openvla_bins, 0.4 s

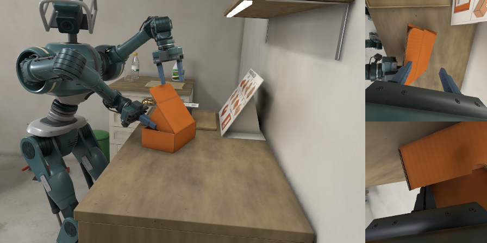R -108 13 1211, 81 50 -30, 48 -28 83, 2. L -41 -163 1248, 17 97 18, 90 -8 -42, 69. Base. Camera 449, 5 -96 -28

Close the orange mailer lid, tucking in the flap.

128 128 128 128 128 128 0 127 129 126 128 129 129 161 128 128 128
